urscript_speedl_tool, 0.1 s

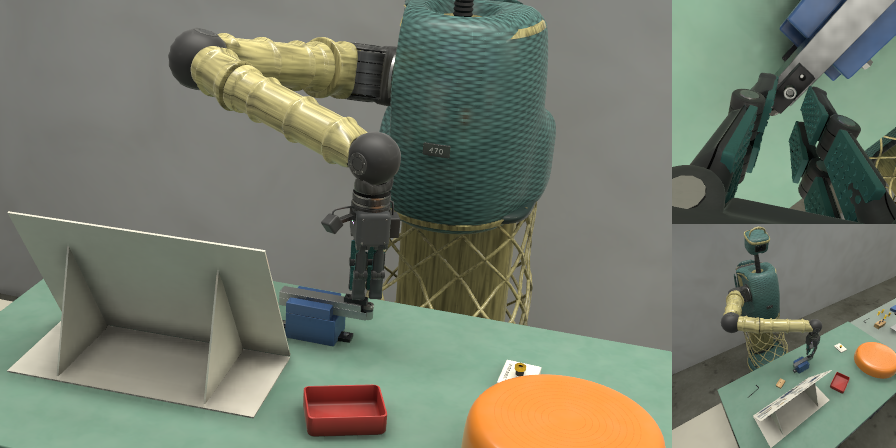R 85 792 1597, -1 100 1, -14 -1 99, 22. Camera 902, 2 39 92, 100 -4 0

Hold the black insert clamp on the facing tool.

speedl(in_tool([-0.002, 0.000, 0.030, 0.00, 0.00, 0.00]), a=5)
rq_move(210)
